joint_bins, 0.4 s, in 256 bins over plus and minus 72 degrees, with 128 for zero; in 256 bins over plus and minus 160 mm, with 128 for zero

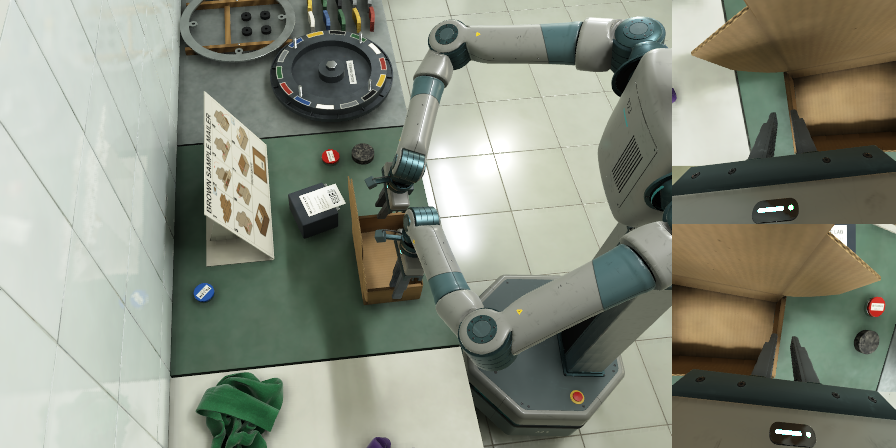R joints 73 24 -103 95 58 -77 70, 616 -118 916, 21 -14 -97, 14 -98 17, 25. L joints 65 25 -93 99 54 -89 85, 581 129 916, 16 19 -97, 14 -98 -16, 26. Torso joints 891. Base. Camera 716 864 2399, 1 -53 -85, -100 -2 0

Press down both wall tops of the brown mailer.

134 138 132 141 132 126 128 52 133 138 131 144 132 125 131 53 128 128 128 128
